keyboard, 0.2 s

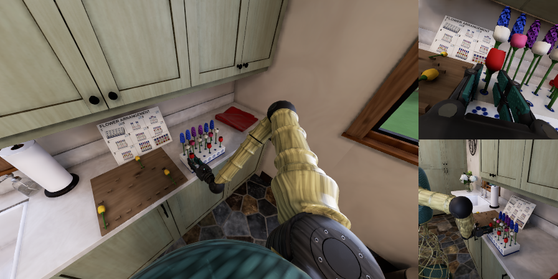R -107 682 604, -64 0 77, 77 0 64, 32. Base. Camera 771, 0 64 77, 100 0 0

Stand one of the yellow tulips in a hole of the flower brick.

> x1
